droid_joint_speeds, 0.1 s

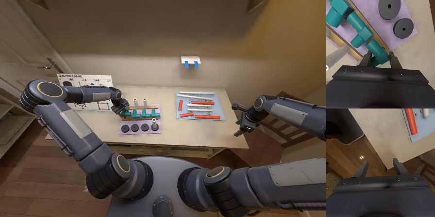R joints 53 12 33 112 -32 55 -70, 361 -381 213, 0 0 -100, 93 -37 0, 73. L joints 39 43 26 97 -52 49 -108, 465 354 81, 0 0 -100, -82 57 0, 50. Torso joints 575. Base. Camera 45 9 780, 58 7 -81, 11 -99 0

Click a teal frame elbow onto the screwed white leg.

[0.00, 0.00, 0.00, 0.00, 0.00, 0.00, 0.00, 0.34, -0.39, -0.24, -0.07, 0.28, 0.17, 0.05, 0.94, 0.63, 0.000, 0.000, 0.000, 0.00]
